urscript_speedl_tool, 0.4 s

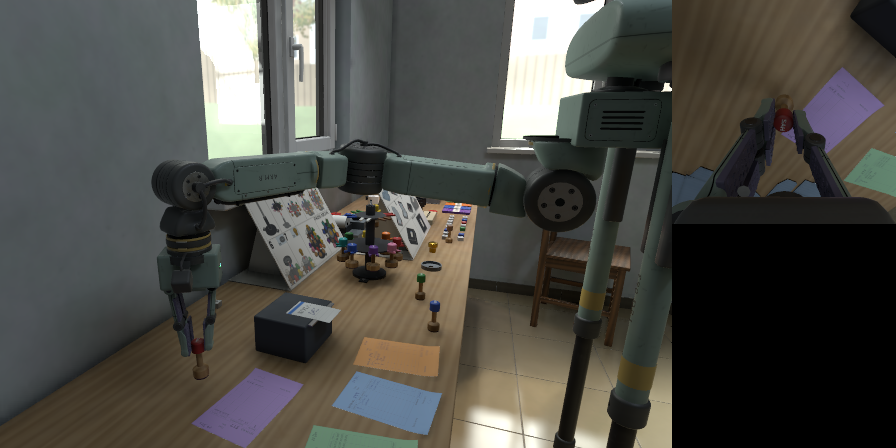R -217 341 586, 0 100 0, 99 0 16, 19. Base. Camera 436, 0 25 97, 100 0 0

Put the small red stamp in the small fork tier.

speedl(in_tool([-0.017, 0.020, -0.154, 0.00, 0.00, 0.00]), a=5)
rq_move(255)
set_base([0.000, 0.000, 0.000])
